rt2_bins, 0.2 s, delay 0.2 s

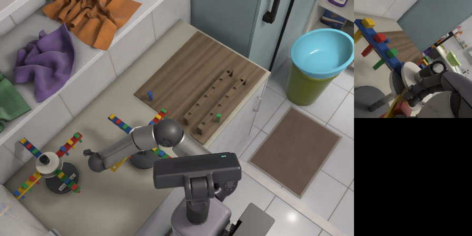R 448 -57 975, 2 -18 -98, 4 -98 18, 22, tips 13 21 104, 20 56 106, 5 56 106, -9 36 47. Base. Camera -100 219 2282, 32 -35 -88, -78 -63 -4

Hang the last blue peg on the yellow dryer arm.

0 128 128 129 128 128 128 172 128 129 128 128 128 128 128 128 128 127 128 129 128 128 128
